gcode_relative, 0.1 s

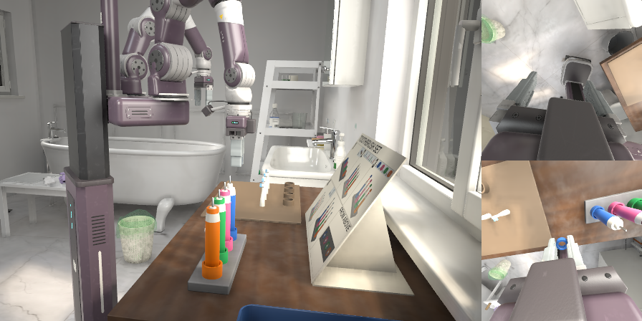R 149 -425 191, 1 1 -100, -68 -73 -1, 23. L 424 282 318, 0 0 -100, 0 -100 0, 94. Base. Camera -372 -1203 370, 56 81 -19, 83 -56 3

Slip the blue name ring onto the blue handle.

T1 G91 G1 X-14.1 Y-17.5 Z4.4 A0.0 B0.0 C0.0 S18.7
